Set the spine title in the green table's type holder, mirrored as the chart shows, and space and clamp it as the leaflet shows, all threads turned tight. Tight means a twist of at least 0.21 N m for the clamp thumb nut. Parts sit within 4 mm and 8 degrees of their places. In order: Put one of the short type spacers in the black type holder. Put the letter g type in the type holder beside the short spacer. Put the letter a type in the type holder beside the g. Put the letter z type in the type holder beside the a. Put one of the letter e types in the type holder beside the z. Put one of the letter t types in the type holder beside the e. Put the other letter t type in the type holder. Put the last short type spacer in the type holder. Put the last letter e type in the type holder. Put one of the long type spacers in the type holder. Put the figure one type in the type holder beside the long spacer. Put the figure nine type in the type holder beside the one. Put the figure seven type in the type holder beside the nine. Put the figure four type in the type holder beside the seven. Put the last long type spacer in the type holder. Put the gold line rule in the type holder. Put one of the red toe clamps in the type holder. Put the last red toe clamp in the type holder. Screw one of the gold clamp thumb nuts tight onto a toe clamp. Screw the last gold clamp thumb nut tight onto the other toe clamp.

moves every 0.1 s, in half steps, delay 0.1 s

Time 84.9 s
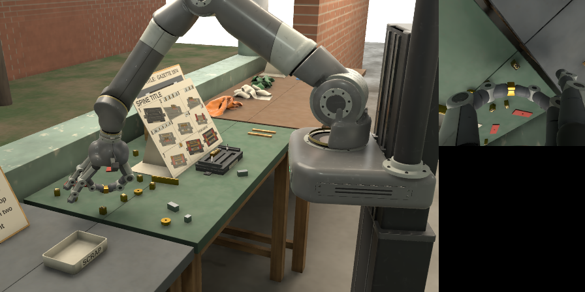C520 R420650555482597513405486473009t500482657i530597676m500514659r470605672e497510531

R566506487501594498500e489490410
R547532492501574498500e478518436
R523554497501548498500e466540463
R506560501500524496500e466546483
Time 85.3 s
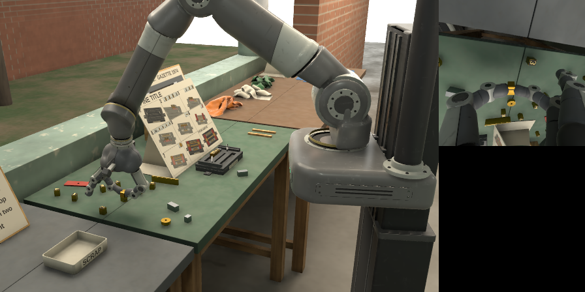C520 R433653554492597521407485534003t500484656i530597676m500510657r470605672e495507514

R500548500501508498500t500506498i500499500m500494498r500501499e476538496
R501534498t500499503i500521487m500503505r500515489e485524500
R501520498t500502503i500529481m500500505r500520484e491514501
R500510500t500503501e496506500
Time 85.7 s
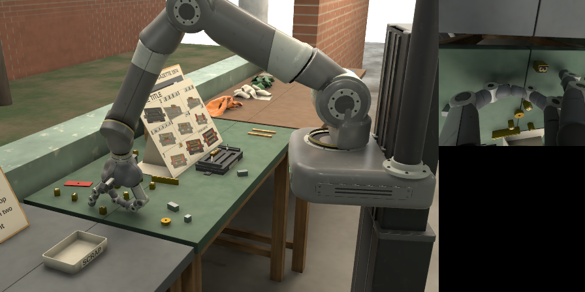C520 R433663554495597522410486540000t500486657i530608670m500508658r470613667e489516512

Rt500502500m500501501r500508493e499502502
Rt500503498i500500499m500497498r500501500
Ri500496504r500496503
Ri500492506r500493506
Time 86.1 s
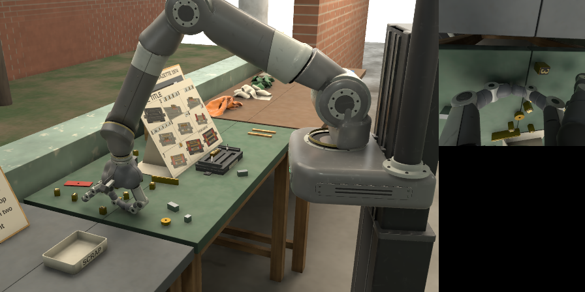C520 R433664554494597522409486540000t500488658i530622659m500508660r470624658e489516512

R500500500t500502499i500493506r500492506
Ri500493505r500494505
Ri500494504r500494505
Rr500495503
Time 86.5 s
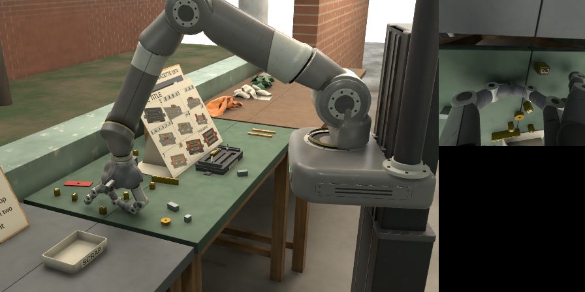C520 R433664554494597522409486540000t500488658i530614666m500507660r470615665e489516512

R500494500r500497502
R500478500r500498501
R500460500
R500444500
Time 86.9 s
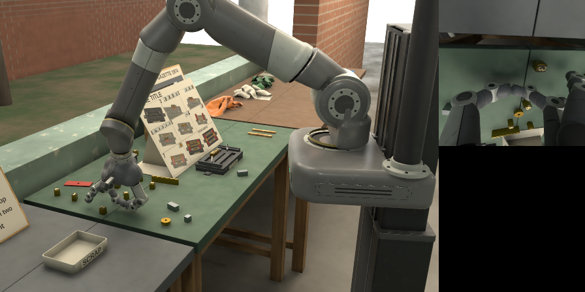C520 R433660554494597522410486540000t500488658i530611667m500507660r470611668e490515512

R492434508496500498500t500501499m500498499r500501500
R480428522490498498500t500496500i500505497m500504500r500505496
R466442540483498499500t500490501i500511492m500512500r500511492
R453476554477498499500t500488502i500512490m500515501r500512490
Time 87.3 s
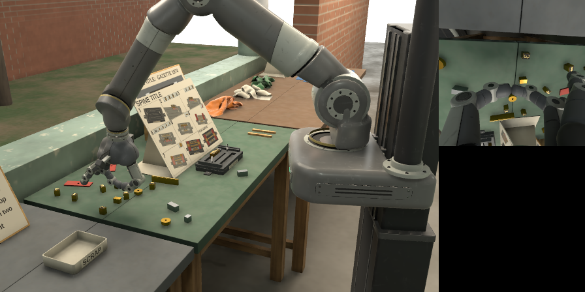C520 R430646557494598517409488540000t500486658i530614665m500509660r470613666e495507515

R454508552475498498500t500491500m500511501
R472526536483500499500m500505500r500503497
R489530519t500498499r500503497
R499522508497500501500r500503497
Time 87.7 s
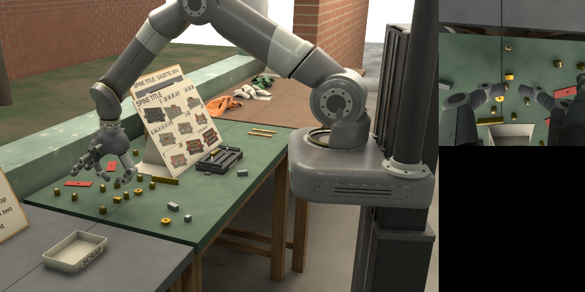C520 R422648566496600503409495540023t500476658i530624657m500522660r470620661e494514532

R500516504
R500508504r500503497
Rr500503497
Rr500503497
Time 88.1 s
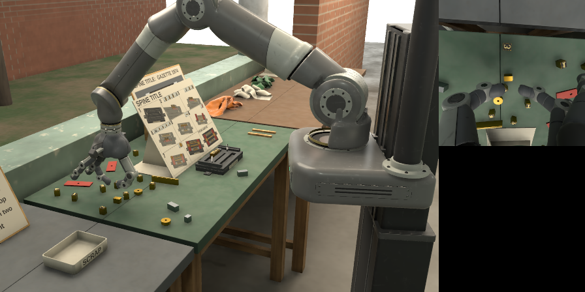C520 R422651567496600502409495540024t500475658i530624657m500522660r470618663e493517534

Rr500503497
hold
hold
R500500500500514500500m500501500
R499500502502532501500t500499500m500502500r500506495
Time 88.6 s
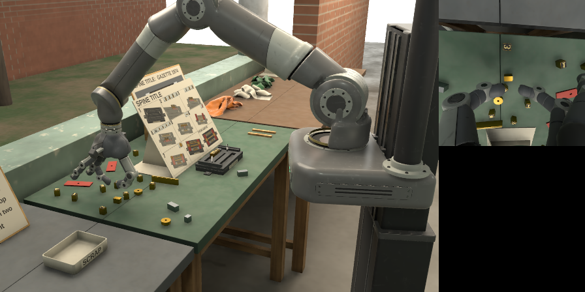C520 R422650566496600502409495542024t500475658i530624657m500522660r470616665e493517534

R497500501503556499500
R498498499503578499500t500498500r500505496
R497496501503590499500m500501500r500505496
R498494499503594497500r500505496
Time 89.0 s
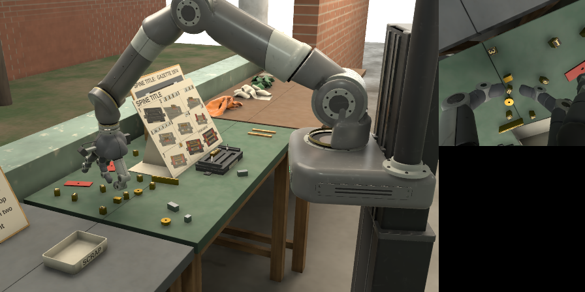C520 R422650567498600506440494580027t500474658i530624657m500524660r470619662e491518527

R499490497503596497500r500505496
R499488497502596496500
R501486498502594496500
R501484498502594496500r500502498
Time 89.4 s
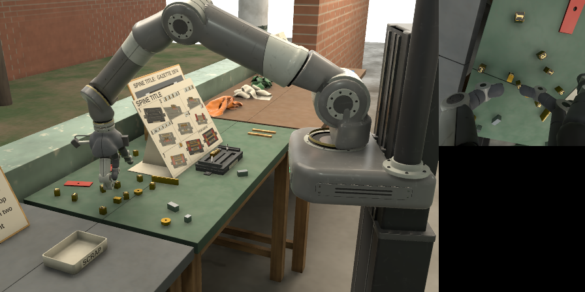C520 R422648567505600506510494599028t500473658i530624657m500525660r470623658e486522518

R500484496500594496500
R502484496499594497500
R503490499499594497500
R503494499499594497500
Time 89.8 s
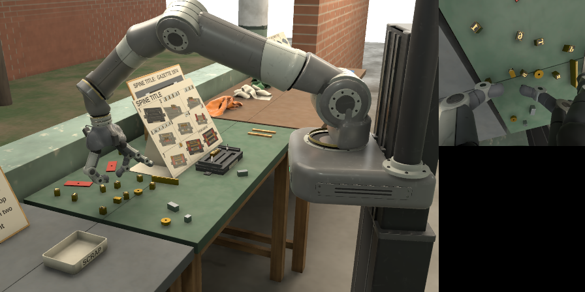C520 R422644566510600500574493566028t500473658i530624657m500525660r470623659e484527513

R506506502497594497500
R507518505496592498500
R507536509496580498500
R506550511498566499500
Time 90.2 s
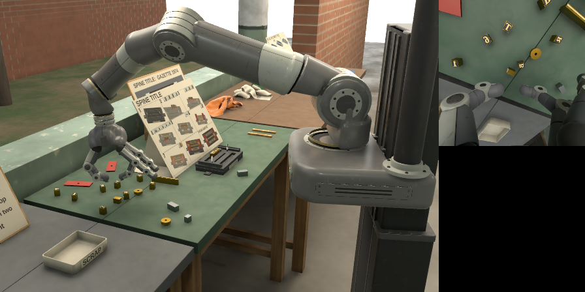C520 R423647566509599491600492501028t500473658i530624657m500525660r470623659e481532512

R506550507497548501500
R506538502499530502500
R503526499500516500500
R501520494500506500500
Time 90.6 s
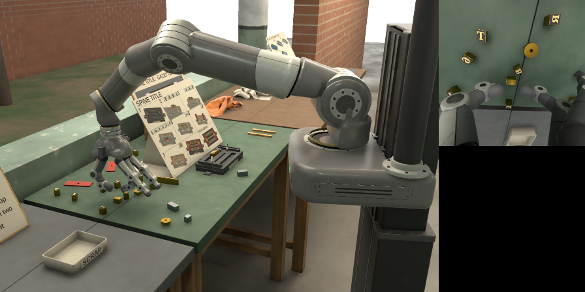C520 R424656567505599487595491469028t500473658i530624657m500525660r470623659e479538513

hold
hold
R500498500500500500500
R500500500
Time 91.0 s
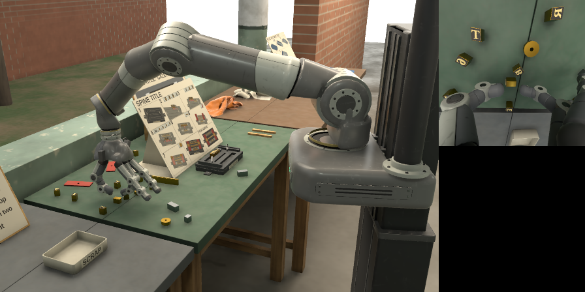C520 R424658567505599487594491467028t500473658i530624657m500525660r470623659e479540513

hold
hold
R502512501500502500500
R502526501500504500500
R500530500500504500500
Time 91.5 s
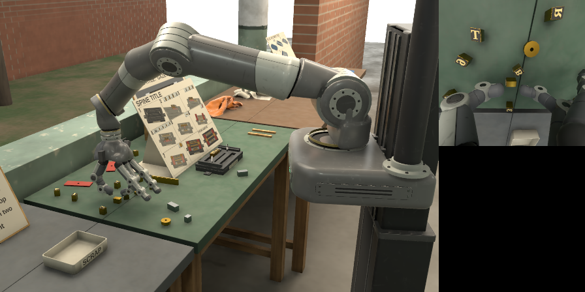C520 R424659567505599487594491466028t500473658i530624657m500525660r470623659e479540513

R501526498
R501514498
R500504500
Rt500500501
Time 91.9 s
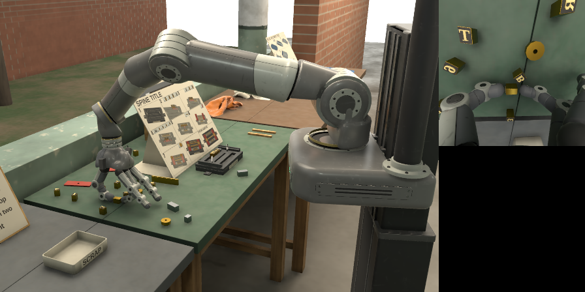C520 R424664566505599487593491465028t500473658i530624657m500525660r470623659e478544514

Rt500504500m500496500r500502498
Rt500504500m500495500
Rt500504500m500495500
Rt500503500m500495500
Rt500500499i500500501m500497499r500502498
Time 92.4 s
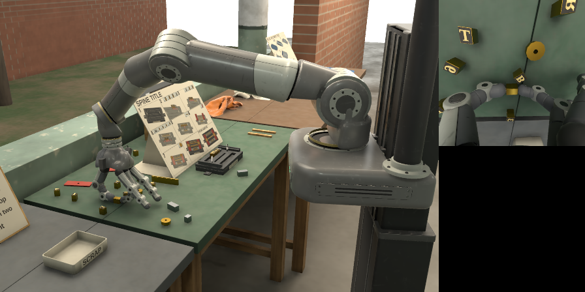C520 R424664566505599487593491465021t500477658i530624657m500521660r470622659e478544514

Rt500502498i500498503m500493496r500499501
Rt500505497i500493506m500489494r500495504
Rt500506497i500493506m500489494r500492506
Rt500508497i500492506m500489495r500491506
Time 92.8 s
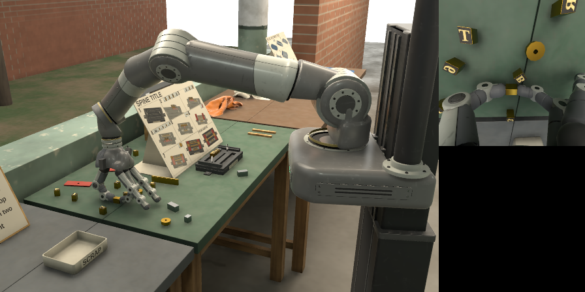C520 R424665566505599487593491465018t500477657i530620661m500518659r470618663e478544514

Ri500492506r500492506
Ri500492506r500492505
Ri500492505r500492505
Ri500492505m500488495
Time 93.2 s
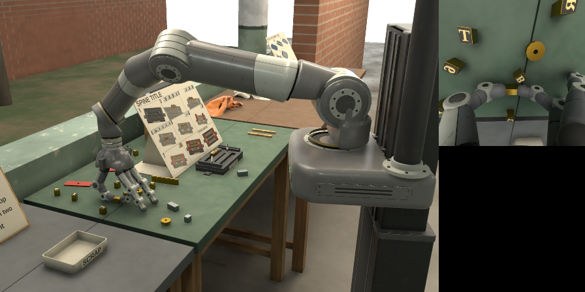C520 R424665566505599487593491465018t500478657i530611668m500519659r470607670e478544514

Ri500492505r500494503
R500498500i500492505r500494503
R500492500
R500478500i500493504r500495502
R501462498
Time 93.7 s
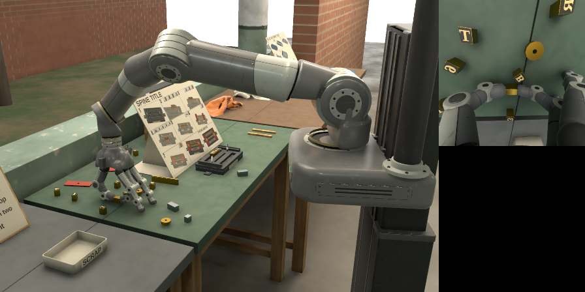C520 R424664566505599487593491465018t500478657i530604672m500519660r470600674e478543514

R502446494500492500500i500497501r500496501
R508440486500476500500
R523454471500444500500i500497501
R538474458500416500500i500496501
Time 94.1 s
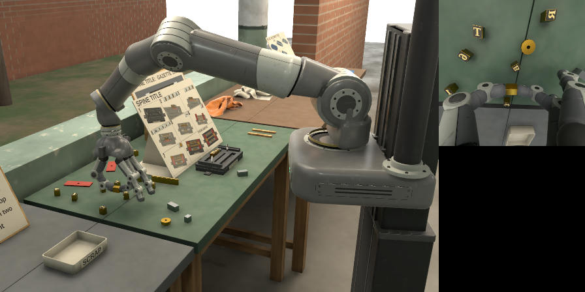C520 R425653565505599488596491473018t500478657i530598675m500519660r470594676e480535511

R544486454501402498500
R545498456501402498500
R529528473501428498500
R509558493499458497500
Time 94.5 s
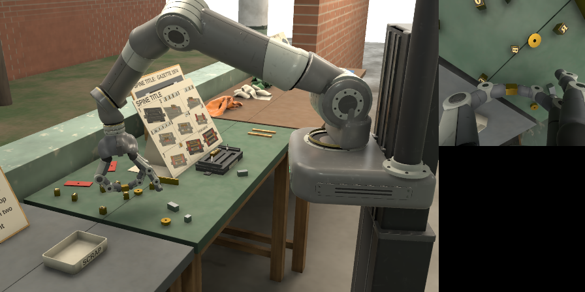C520 R434650556511599495591492541018t500478657i530594676m500519660r470594676e485523505

R501564503499480497500
R499552502
R500532500
R500520500
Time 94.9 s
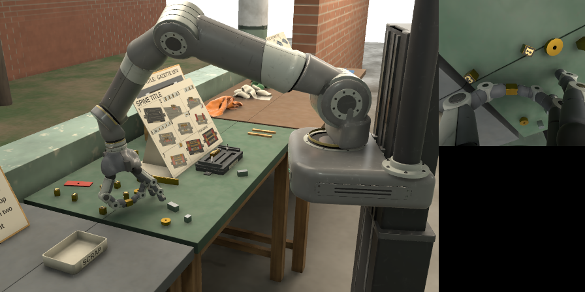C520 R436662555514599497580491559018t500478657i530594676m500519660r470594676e482529507

R499512502
hold
hold
hold
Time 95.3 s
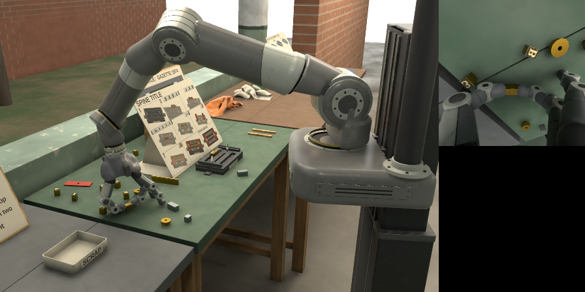C520 R435664555515599498581489558018t500478657i530597674m500519660r470594676e481531506

R504506502t500504499i500499501m500494498
Rt500499500i500501500m500499500
Rt500498500i500499500m500501500
Rt500497499i500499500m500502499
Rt500497500m500503499
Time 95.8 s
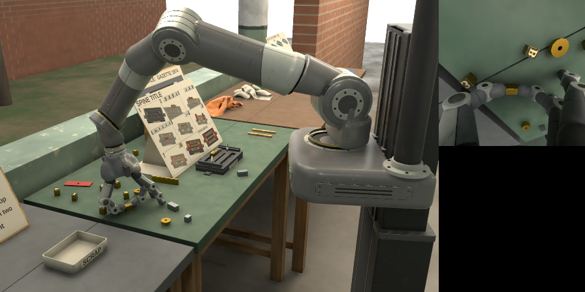C520 R435664555515599499580489558021t500476658i530598674m500520661r470594676e481531506

R501506503t500497500i500501500m500504500r500502499
Rt500499500i500502500r500504498
Ri500502500m500502500
Ri500501500
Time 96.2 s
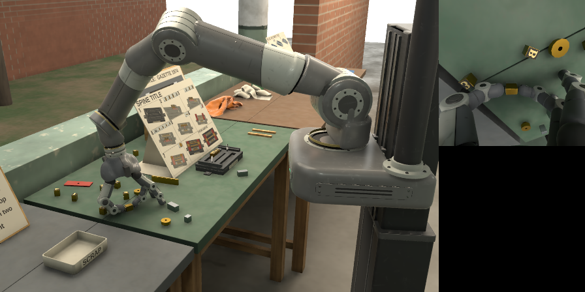C520 R435664555515599499580489558027t500473657i530600673m500524660r470596675e481532506

Rr500501500
R504504502497500503500
hold
Ri500498501
hold
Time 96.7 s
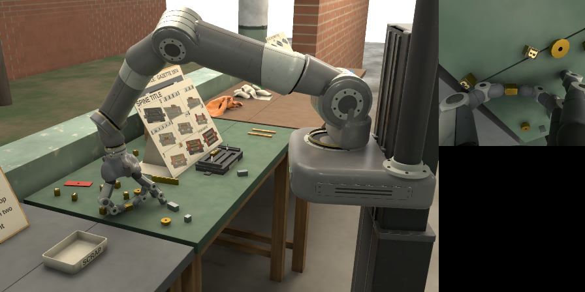C520 R435664555514599498580489559028t500473657i530602672m500524660r470598674e481531506

hold
R502502501i500497501
R502492501
R499478502
R494460504497500501500t500501500i500523485m500498499r500526483
R491442505497496501500t500503499i500520488m500495498r500522487
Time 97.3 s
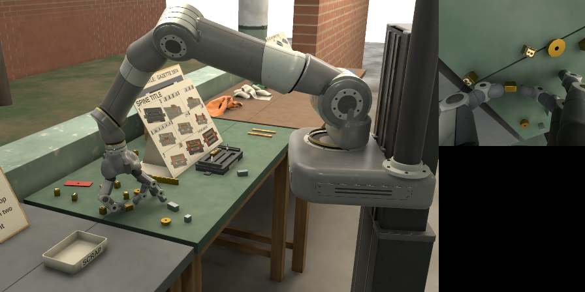C520 R435661555514599498580490559028t500473657i530601672m500524660r470599674e482529507

R488436503493478495500t500503501i500519487m500497501r500520486
R487442501488450486500t500501500i500507495m500498500r500506495
R485460496488430477500t500503499i500497502m500495498r500499500
R488482488490418474500t500499500i500501499m500499500r500502498
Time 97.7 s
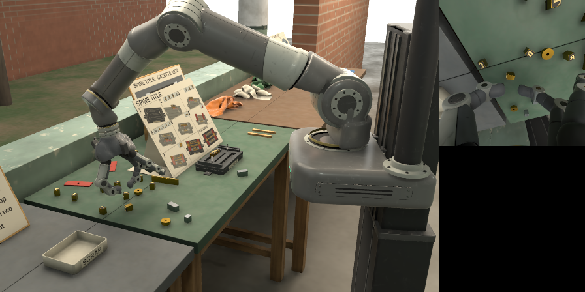C520 R433648556520598497561490578022t500476657i530624658m500521659r470623659e484524509

R490496483493414471500t500503499i500498501m500495498r500499501
R492502479496414468500t500500501i500503497m500500501r500503498
R492508477503414468500t500501501i500503498m500502501
R493512480508414471500
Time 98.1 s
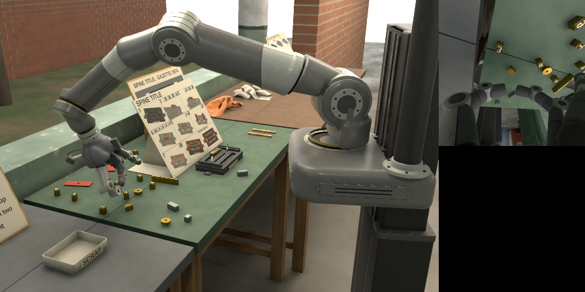C520 R431647553540591513498487599017t500477657i530622659m500517659r470624658e481532508

R495522482511424474500
R495538487512438481500m500501501
R499546497509458489500
R504540506506482496500
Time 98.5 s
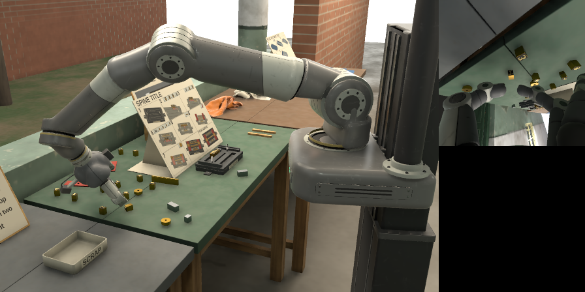C520 R430653550540582541445485582020t500477658i530625657m500520660r470624657e479539496

R510532513
R510520511
R508510506
hold
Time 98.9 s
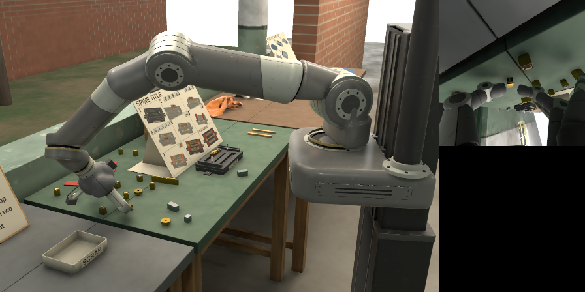C520 R431659552539581545442484580020t500477658i530625657m500520660r470624657e478543494

R502500501
hold
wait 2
R505512504
R509522508t500501500m500499500
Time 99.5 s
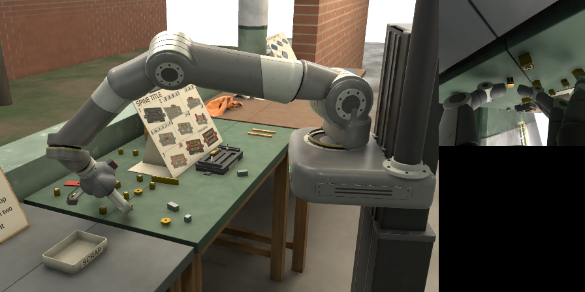C520 R432659552539581544442484580020t500477658i530625657m500520660r470624657e478543494

R511526509
R509520508500498500500
R506512507
hold
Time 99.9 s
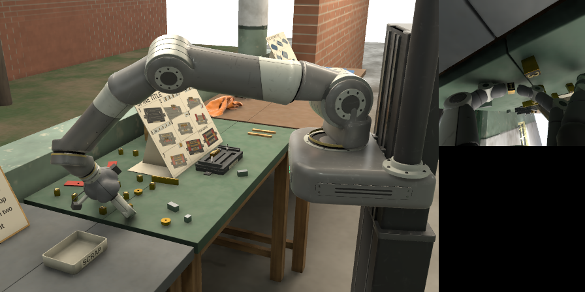C520 R434664554539581545441484579018t500478657i530625657m500520660r470624657e478545495

hold
Rt500503502m500495500
hold
Rm500495500
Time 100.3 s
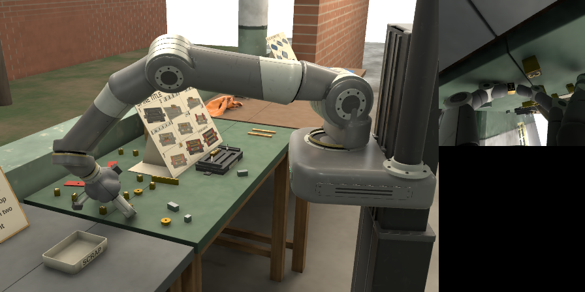C520 R434664554538581545441484579014t500480657i530625657m500517660r470624657e478545495

Rt500498501m500499500
Rt500500499i500498502m500495497r500499501
Rt500503498i500494505m500491494r500495504
Rt500506498i500493506m500488494r500492507
Ri500492506m500490495r500493506
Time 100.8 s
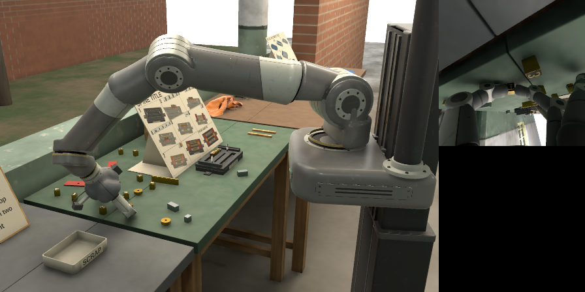C520 R434664554538581545441484579010t500481656i530623659m500514659r470623659e478545495

Ri500492506r500492506
Rt500506498i500492506m500490495r500491506
Ri500492505r500493505
Ri500492505r500492505
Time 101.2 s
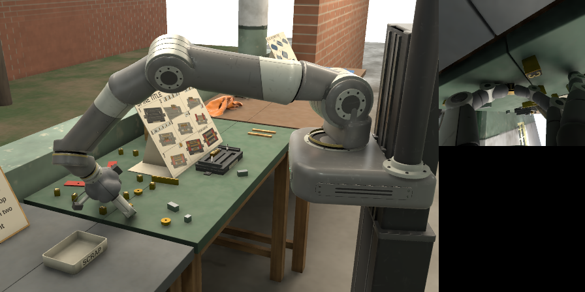C520 R434664554538581545441484579009t500481656i530614666m500513659r470612667e478545495

Ri500492505r500492505
R501502498i500492505r500495503
R501500498i500492505m500490496r500496502
R502490501
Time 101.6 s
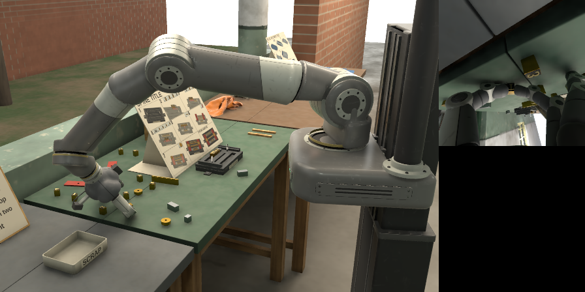C520 R434664555538581545441483579009t500482656i530610668m500514659r470604673e478544494

R503474499t500507497i500492505m500489495r500497501
R500456500495498502500t500508497i500492505r500497501
R496442500492494509500t500505499i500493503m500492497r500496502
R497450503484486517500t500506498i500496502m500491496r500496502
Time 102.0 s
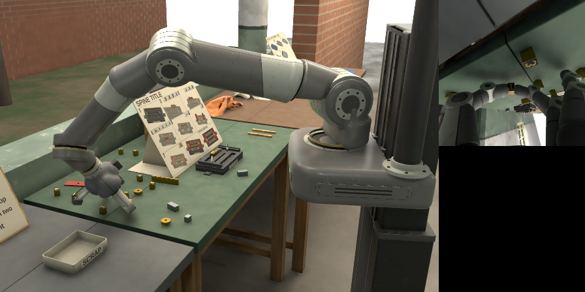C520 R434658554537582544441484579009t500482657i530602673m500514660r470599674e479539494

R501474503475478528500t500507497i500497501m500489495r500496502
R503492503467474536500i500496501m500488493
R503496503465474535500
R501496503470478529500r500499500e542436579
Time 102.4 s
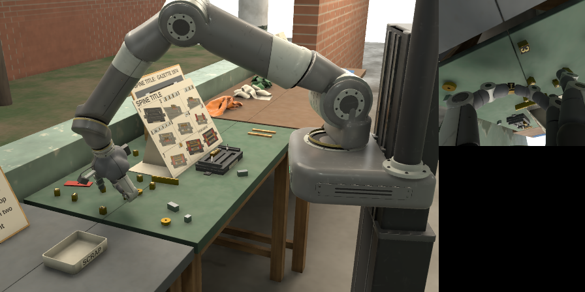C520 R433652555514594533432485572009t500482657i530596676m500514660r470595676e487518502

R503498503474482526500t500507496m500488494e536456572
R504500502473482523500e537466581
R505500504473482521500
R504500506473482521500e542484605
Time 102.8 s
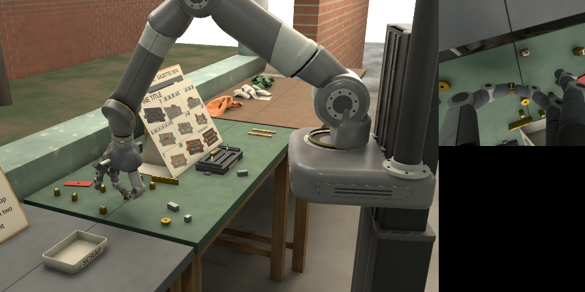C520 R433652554491599513424485563008t500482657i530594676m500514660r470594677e496507518

R504500506474482519500
R505502504472482519500e547506614
R505502504471484518500
R502502505471484518500e549528608
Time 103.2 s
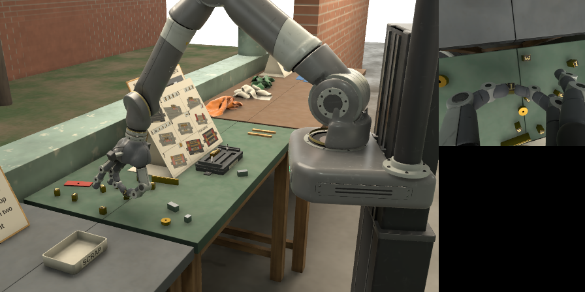C520 R434652555477597492418485555008t500482657i530594676m500514660r470594676e505505540

R502502505471482518500e545536598
R501508503469480517500e540548594
R499520502463478519500e540574604
R499534502463480519500
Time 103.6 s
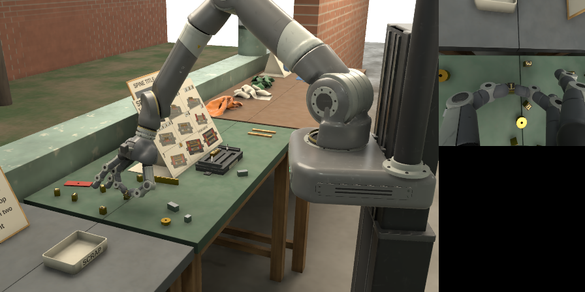C520 R434653555468589469413485546008t500482657i530594676m500514660r470594676e514512561

R499540502475488513500
R500538500
R499528497
R500518500t500506497m500490495
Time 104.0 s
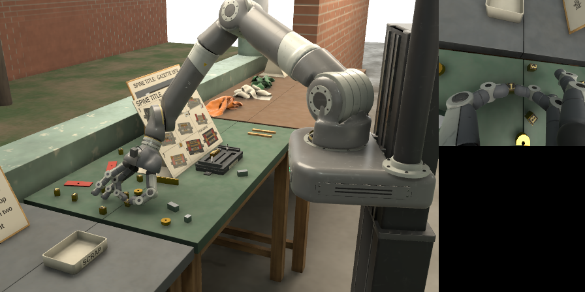C520 R434660555465579450410485540008t500482657i530594676m500514660r470594676e518527575

R502510501t500505497m500491496
R502510501t500506497m500490495
Rt500507497m500489495
Rm500488494
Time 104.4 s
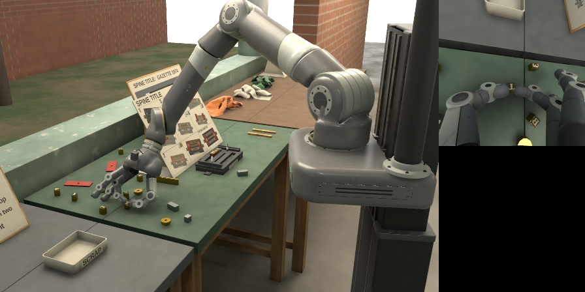C520 R434661555463579451410483540008t500482657i530594676m500514660r470595676e519529576

Rt500505498m500491496
Rt500501499m500497499
Rt500499500m500501500
Rt500497500m500502500
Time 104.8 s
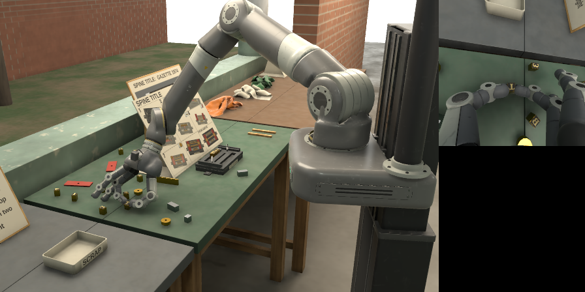C520 R434662555463579451410483540009t500482657i530594676m500515660r470595676e519529576

Rt500496500m500503500
Rt500496500m500503500r500499500
Ri500504498m500504500r500503499
Rt500499500r500504498
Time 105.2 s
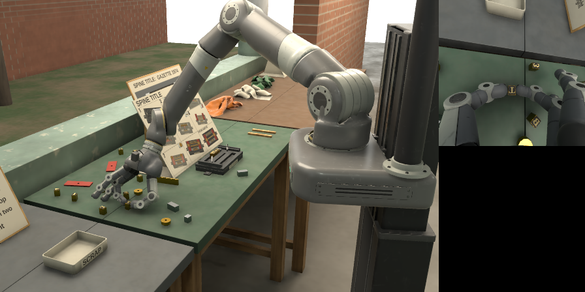C520 R434662555463579451410482540016t500479657i530594676m500518660r470596675e519529577

R499506502
hold
Rt500501500
hold
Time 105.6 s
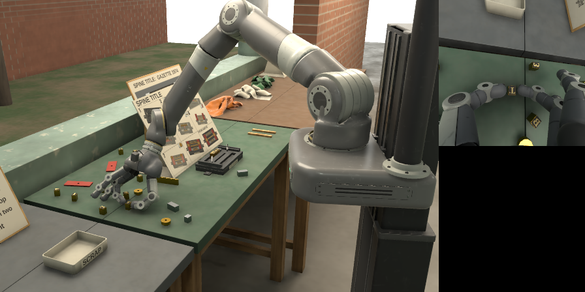C520 R434662555463579451410483540020t500478656i530598674m500521660r470600673e519529577

Rr500499501
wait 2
Rr500498501
R501500503
R507488509r500498502
R513472516499498497500r500498501
